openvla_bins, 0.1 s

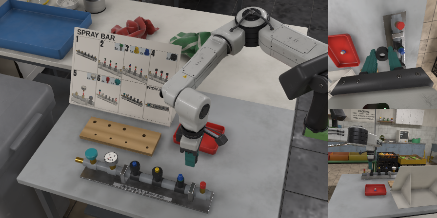R 86 148 1212, 3 70 71, -32 68 -66, 31. Base. Camera 1102, -3 -70 -71

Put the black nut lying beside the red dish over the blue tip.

121 132 120 127 106 105 54 128 128 128
